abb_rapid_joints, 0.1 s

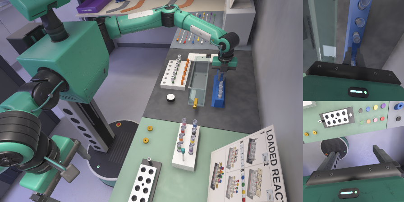R joints 11 95 18 119 -71 112 -147, 382 -480 321, 0 0 -100, 0 -100 0, 110. L joints 91 27 -97 64 -87 84 -53, 746 208 98, 0 0 -100, 100 0 0, 12. Torso joints 630. Base. Camera 680 -546 748, -30 61 -74, 95 28 -15
T_ROB_R: MoveAbsJ [10.5,95.2,18.1,118.7,-70.6,112.0,-147.1], vmax, fine, tool0;
T_ROB_R: g_MoveTo 110.0;
T_ROB_L: MoveAbsJ [90.8,27.2,-96.9,64.4,-86.6,84.0,-53.3], vmax, fine, tool0;
T_ROB_L: g_MoveTo 11.6;
Set_torso [630.4];
Set_base [0.0,0.0,0.0];

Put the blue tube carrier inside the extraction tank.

T_ROB_R: MoveAbsJ [10.7,94.9,18.1,118.8,-70.7,112.3,-147.0], vmax, fine, tool0;
T_ROB_L: MoveAbsJ [93.1,27.6,-96.0,64.9,-85.7,86.5,-53.2], vmax, fine, tool0;
T_ROB_L: g_MoveTo 0.1;
